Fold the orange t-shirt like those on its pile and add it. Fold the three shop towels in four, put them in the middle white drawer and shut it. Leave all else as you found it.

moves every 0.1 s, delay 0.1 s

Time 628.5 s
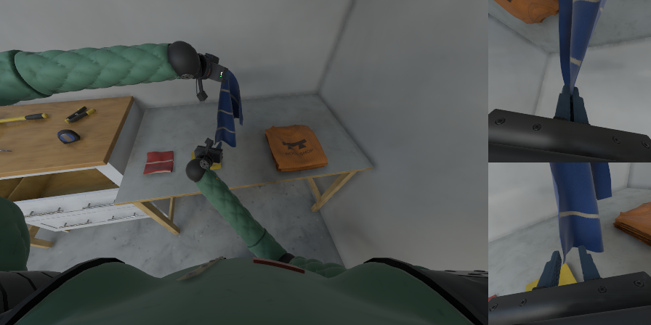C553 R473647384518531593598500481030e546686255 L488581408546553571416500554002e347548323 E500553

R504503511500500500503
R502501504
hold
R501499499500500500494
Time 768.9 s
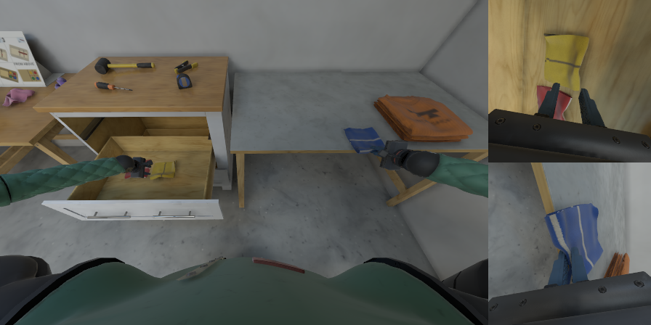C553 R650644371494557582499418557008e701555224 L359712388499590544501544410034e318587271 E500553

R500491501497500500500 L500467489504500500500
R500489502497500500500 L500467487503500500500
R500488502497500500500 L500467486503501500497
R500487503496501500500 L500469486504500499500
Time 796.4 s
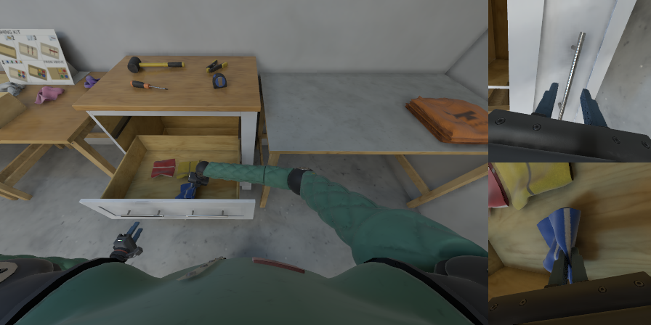C553 R428734370454589500589546500008e566647330 L373718307499537593501593463039e315586249 E500553

R514510500500500504500
R513510500500500503500
R512509499500500503500
R512509499500500503500
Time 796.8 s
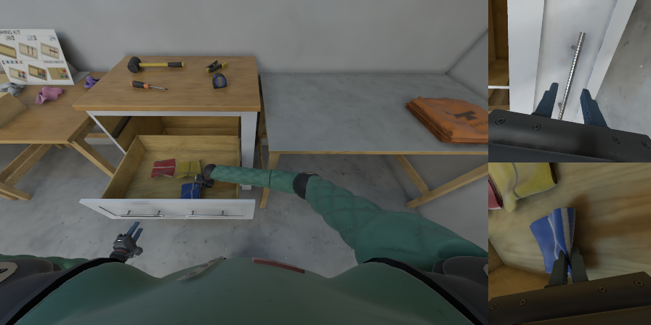C553 R434739370449586499586551500008e572651326 L373718307499537593501593463039e315586249 E500553

R511507500501500503500
R506503499
hold
hold
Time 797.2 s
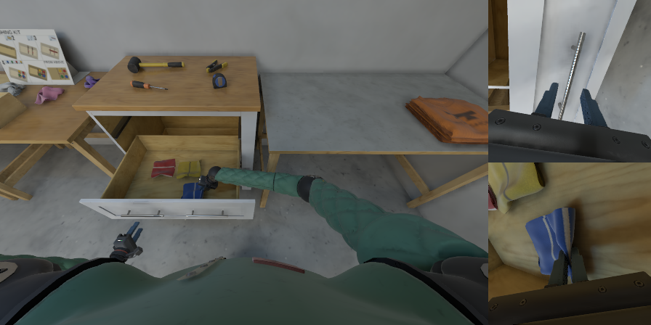C553 R437742370447585500585553500008e576653324 L373718307499537593501593463039e315586249 E500553

R501499500
hold
R503501500
R506504499500500501500
R506505499
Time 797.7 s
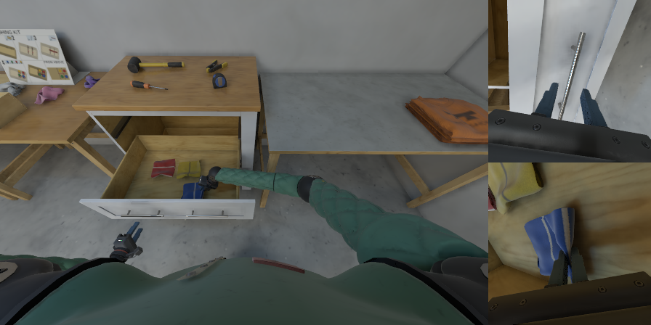C553 R438743370447585500585553500008e576653324 L373718307499537593501593463039e315586249 E500553

R505504499500500501515
R501500500500500501500e496499502
R498497500500500501511
R496495500500500500500
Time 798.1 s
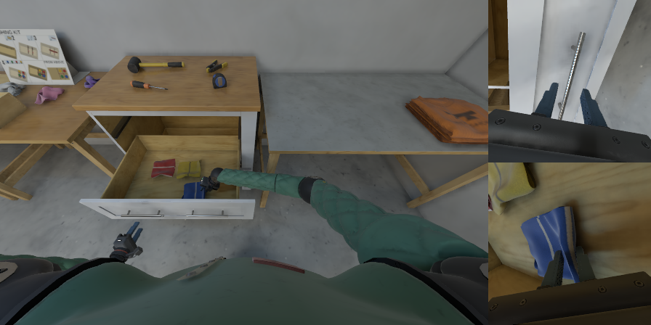C553 R439744370445584500584555500023e577653323 L373718307499537593501593463039e315586249 E500553

R497496499500500500503
R498495499
R500495499500500499504
R506493499500500498500
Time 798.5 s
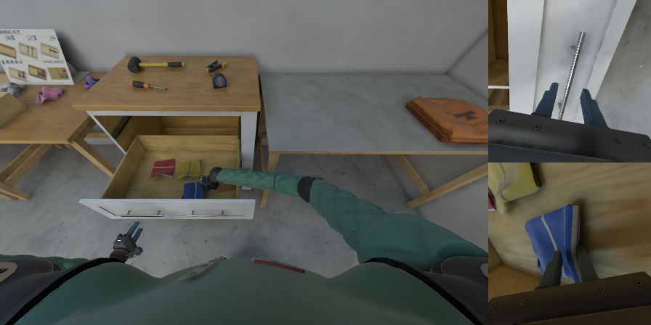C553 R438743370445584500584555500027e577653324 L373718307499537593501593463039e315586249 E500553

R512492499500500497500
R516492500500500497500
R515490499500500497500
R513486499500500495505
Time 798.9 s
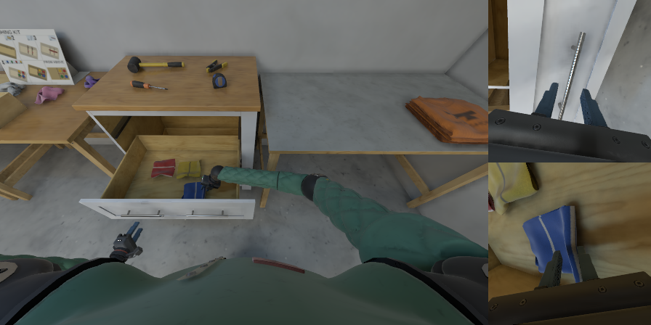C553 R443740370449586500586551500027e580651325 L373718307499537593501593463039e315586249 E500553

R509481499500500494504
R504475499500500492500e496484516
R501470498500500490500
R499466499500500490500
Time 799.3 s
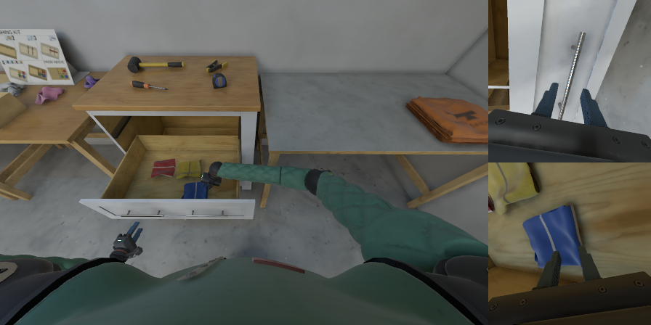C553 R446732370458591500591542500031e583647329 L373718307499537593501593463039e315586249 E500553

R499467498500499490500
R494467496500499491500e483481518
R489466495500500492500
R487466495500500492506
